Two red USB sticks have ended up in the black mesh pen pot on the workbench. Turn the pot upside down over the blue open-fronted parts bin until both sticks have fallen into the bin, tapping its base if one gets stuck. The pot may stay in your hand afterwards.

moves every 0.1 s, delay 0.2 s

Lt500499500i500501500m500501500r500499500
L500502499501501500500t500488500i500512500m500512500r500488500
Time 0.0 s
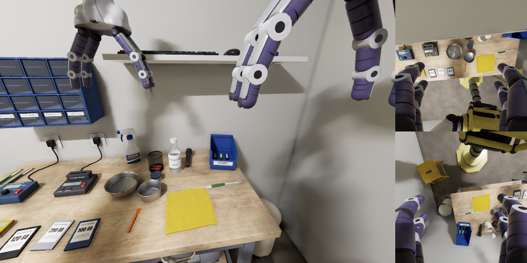C523 R543504313500600500400500498202t529383735i529616735m471616735r471384735e630458242 L423506391500600500600500503202t529617735i529383735m471383735r471617735e368466296

L501505498502502500500e489503498
L502511496505504500500t500490500i500511500m500511500r500489500e477507497
L504518494508507499500t500494500i500511500m500511500r500489500e465512495
L505526492510510499500t500495500i500511500m500511500r500489500e456519496
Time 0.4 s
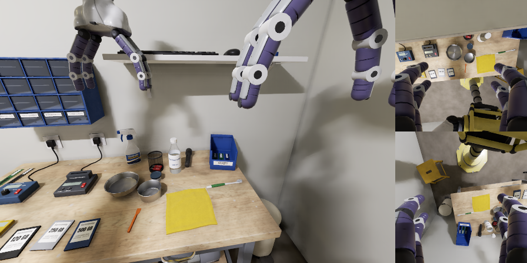C522 R543504313500600500400500498202t529383735i529616735m471616735r471384735e629458243 L424507390500600502600500501185t529605735i529395735m471395735r471605735e366466296

L506531491510512499500t500494500i500511500m500511500r500489500e451528501
L507535491510514499500t500493500i500511500m500511500r500489500e454529502
L507536492508515499500t500492500i500511500m500511500r500489500
L507539493507516499500t500492500i500511500m500511500r500489500
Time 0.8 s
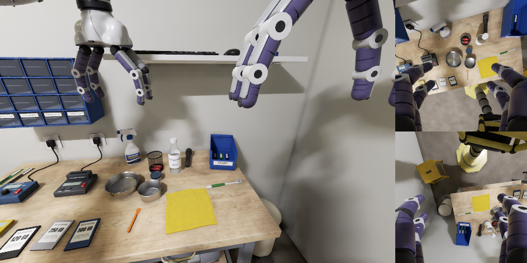C522 R543504313500600500400500498202t529383735i529616735m471616735r471384735e630458242 L426518388500599517599502486164t529597735i529408735m471408735r471592735e350473295

L506539495505515499500t500492500i500511500m500511500r500489500e469529507
L506541497504516500500t500491500i500511500m500511500r500489500e471533512
L505541499503516500500t500491500i500511500m500511500r500488500e476530510
L506541500502517500500t500491500i500511500m500511500r500489500e480526508
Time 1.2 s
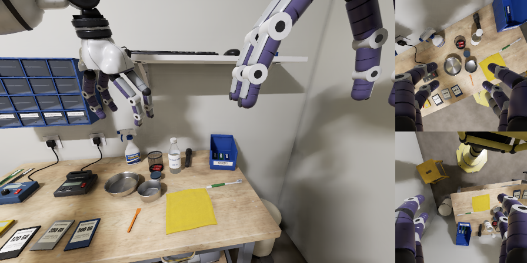C522 R543504313500600500400500498202t529383735i529616735m471616735r471384735e630458243 L429532386503596526594506467142t529588735i529420735m471420735r471580735e336483295

L506539502501516500500t500491500i500505500m500505500r500495500e484523508
L505539505499516500500t500490500i500504500m500504500r500496500e487523510
L504541508499517499500t500490500r500498500e489524511
L503540512498517499500t500499500i500506500m500506500r500494500e490524512
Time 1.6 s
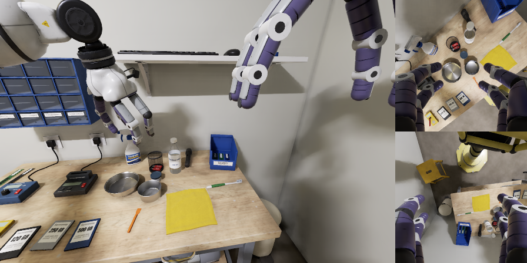C522 R543504313500600500400500498202t529383735i529616735m471616735r471384735e630458242 L432549386507595530584510446118t529576735i529433735m471433735r471567735e328494299

L502538515498517499500t500490499i500520498m500520498r500480498e493524514
L502535519498516499500t500496499i500506499m500506499r500494499e496523515
L501535522498516499500t500497500i500494500m500494500r500506500e499522516
L501532526497515498500e503520518
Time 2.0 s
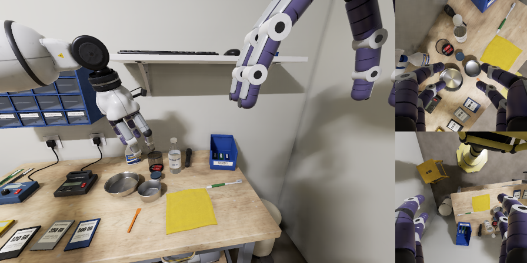C523 R543504313500600500400500498202t529383735i529616735m471616735r471384735e630458242 L434565390514596525568509427102t529568735i529441734m471441734r471559734e325503304

L500530531497514498500e506519520
L500528533498512498500
L499525533498510499500
L498518527499507499500
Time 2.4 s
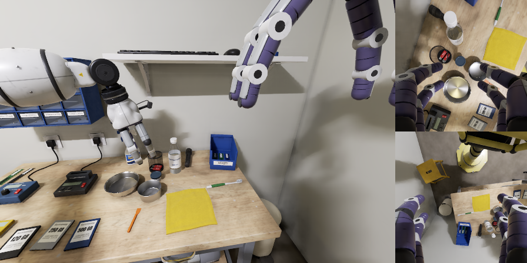C522 R543504313500600500400500498202t529383735i529616735m471616735r471384735e629458242 L435581402521597515546503412104t529565735i529435734m471435734r471565734e327512313

L499511519500504499500
L500505510502501500500
L500501504
hold
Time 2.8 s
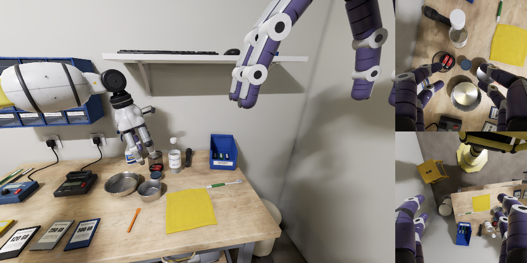C523 R543504313500600500400500498202t529383735i529616735m471616735r471384735e629458242 L434588412524597509537500407104t529565735i529435734m471435734r471565734e332518320

hold
L499500501500500500500t500499500i500501500m500501500r500499500
L499502506500501500500t500495500i500505500m500505500r500495500
L499505513500502500500
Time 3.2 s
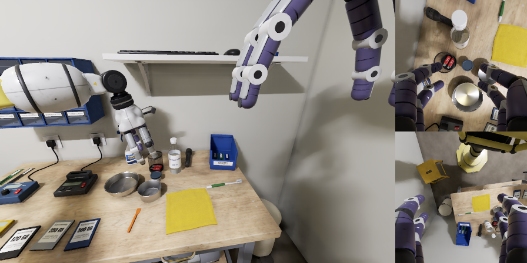C523 R543504314500600500400500498202t529383735i529616735m471616735r471384735e630458242 L434588413523597511537502407104t529565735i529435734m471435734r471565734e331518320

L498510522500507500500t500495500i500505500m500505500r500495500e512504512
L498513530499511500500t500497500i500505500m500505500r500495500e517508517
L500517533499513499500t500499500i500501500m500501500r500499500e521512521
L501522533500512499500t500495499i500506499m500506499r500494499
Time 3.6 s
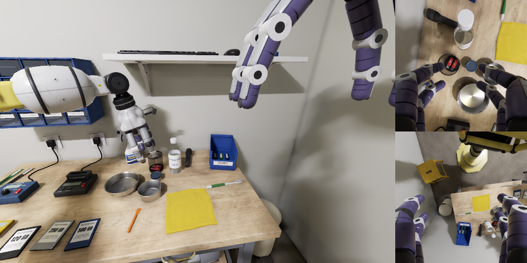C523 R543504313500600500400500498202t529383735i529616735m471616735r471384735e630458242 L434591419524597509530501405094t529559735i529440734m471440734r471560734e334519323

L503526525501508500500t500496500i500504500m500504500r500497500
L505527516t500496500i500506500m500506500r500494500
L506525508t500496501
L505521504t500495500i500504500m500504500r500495500
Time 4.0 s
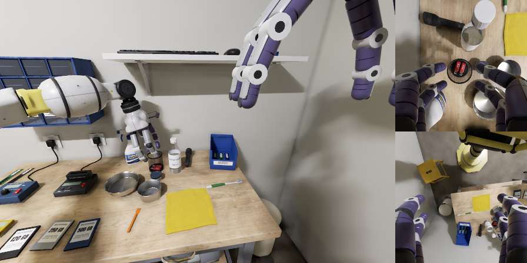C523 R543504313500600500400500498202t529383735i529616735m471616735r471384735e629458242 L434600431526596502515498401084t529555734i529445734m471445734r471555734e343525332

L503514501t500495500i500505500m500505500r500495500
L502507500t500494499
Lt500496500i500505500m500505500r500496500
Lt500497500r500496500
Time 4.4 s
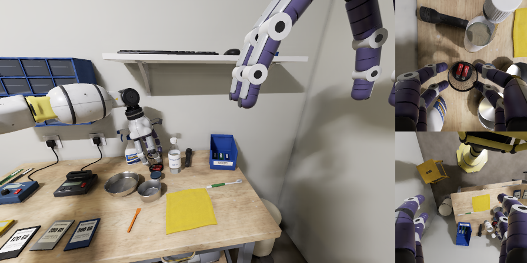C523 R543504313500600500400500498202t529383735i529616735m471616735r471384735e629458242 L436607432526597504516499401073t529549735i529450734m471450734r471549734e344529334

Lt500493498i500510498m500510498r500490498
Lt500491498i500511498m500511498r500488498
Lt500488497i500516496m500516496r500484496
Lt500489498i500516497m500515497r500484497
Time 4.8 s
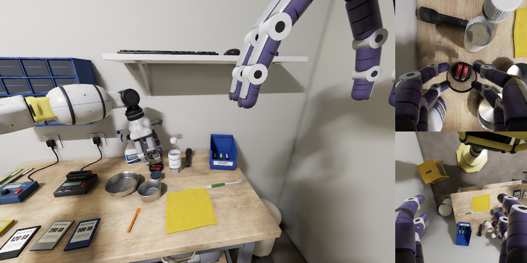C523 R543504313500600500400500498202t529383735i529616735m471616735r471384735e630458242 L436608432526597504516500401059t529543733i529458733m471458733r471542733e344529334

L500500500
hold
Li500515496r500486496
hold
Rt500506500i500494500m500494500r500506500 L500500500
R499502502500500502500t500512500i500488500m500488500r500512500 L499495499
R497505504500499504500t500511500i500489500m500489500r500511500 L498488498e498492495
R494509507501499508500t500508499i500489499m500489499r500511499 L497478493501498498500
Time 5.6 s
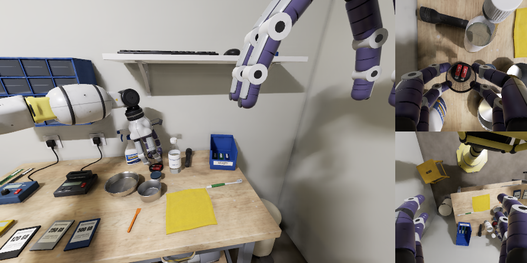C523 R543504313500600500400500498202t529385735i529615735m471615735r471385735e630458242 L436608432526597504516500401055t530540734i529460734m471460733r471539733e344529334

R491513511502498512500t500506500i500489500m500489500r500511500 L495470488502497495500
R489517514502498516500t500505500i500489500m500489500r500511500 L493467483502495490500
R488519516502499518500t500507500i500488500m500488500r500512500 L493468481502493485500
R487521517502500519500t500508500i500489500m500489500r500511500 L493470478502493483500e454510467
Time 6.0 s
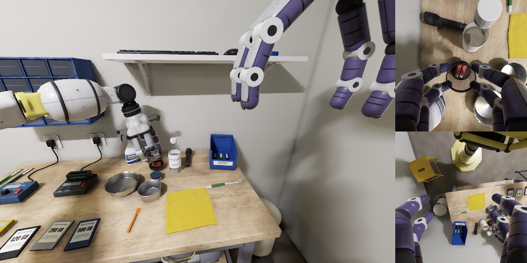C522 R540508317490599501401490496174t529399734i529598735m471598735r471402735e635461244 L435600430529596507519501402054t530540733i529460733m471461733r471539733e340526331

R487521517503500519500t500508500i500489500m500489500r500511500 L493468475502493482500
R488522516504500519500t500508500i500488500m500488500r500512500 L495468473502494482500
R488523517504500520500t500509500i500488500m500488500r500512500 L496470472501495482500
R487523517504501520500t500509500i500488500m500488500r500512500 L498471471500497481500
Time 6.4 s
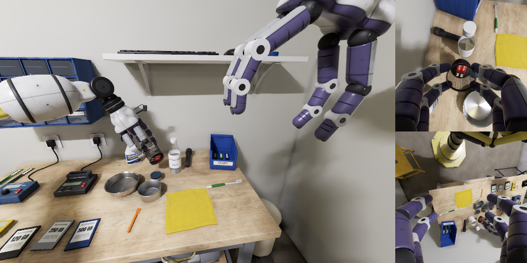C523 R534516324467594504406467494151t529408735i529584735m471584735r471416735e648471248 L434586421547587515529501404053t530539733i529460733m471461733r471539733e322529317

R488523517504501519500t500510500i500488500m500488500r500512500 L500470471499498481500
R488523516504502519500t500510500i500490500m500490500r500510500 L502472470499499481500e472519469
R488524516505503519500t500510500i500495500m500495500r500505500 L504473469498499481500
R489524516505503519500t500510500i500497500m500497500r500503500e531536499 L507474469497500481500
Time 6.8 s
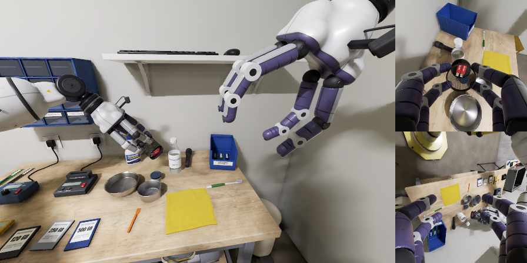C523 R527525331444582509417445492124t529420735i529569735m471569735r471431735e663484250 L433574410565573521536495407053t530539733i529460733m471461733r471539733e306537303

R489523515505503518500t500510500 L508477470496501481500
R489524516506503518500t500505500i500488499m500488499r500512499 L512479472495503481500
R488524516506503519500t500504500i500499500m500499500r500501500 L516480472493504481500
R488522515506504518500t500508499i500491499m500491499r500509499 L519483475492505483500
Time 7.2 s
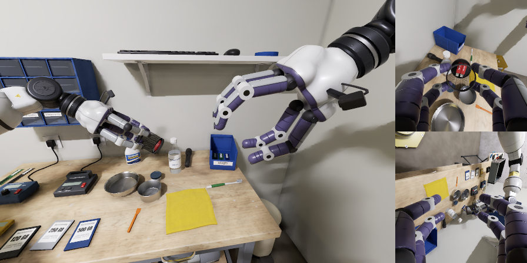C522 R522533337428567515431428491107t529432735i529564735m471564735r471436735e674498251 L436563399579558521536485408053t530539733i529460733m471461733r471539733e297545292

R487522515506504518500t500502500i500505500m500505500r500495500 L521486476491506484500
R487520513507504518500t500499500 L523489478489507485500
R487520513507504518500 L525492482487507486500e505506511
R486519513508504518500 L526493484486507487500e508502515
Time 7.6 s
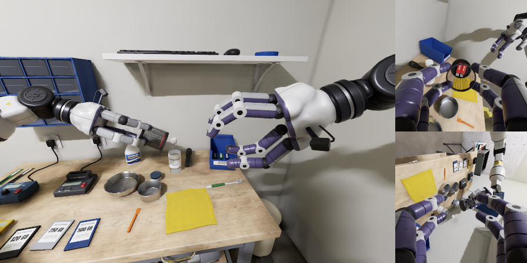C522 R515542345413543525452413486091t529440734i529557734m471557734r471443734e682514255 L445553386592537511525467409053t530539733i529460733m471461733r471539733e294551288

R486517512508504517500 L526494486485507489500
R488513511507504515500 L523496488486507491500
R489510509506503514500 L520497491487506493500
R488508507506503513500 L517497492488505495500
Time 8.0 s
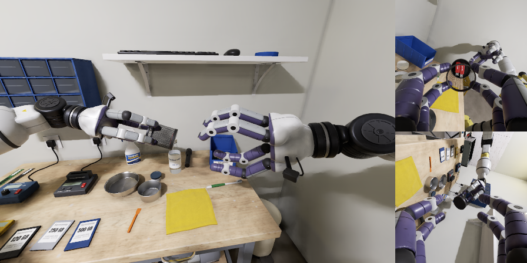C523 R508549351408519533473406478099t529437734i529562734m471562734r471438734e686532261 L456550378598522497510446416053t530539733i529460733m471461733r471539733e296552293

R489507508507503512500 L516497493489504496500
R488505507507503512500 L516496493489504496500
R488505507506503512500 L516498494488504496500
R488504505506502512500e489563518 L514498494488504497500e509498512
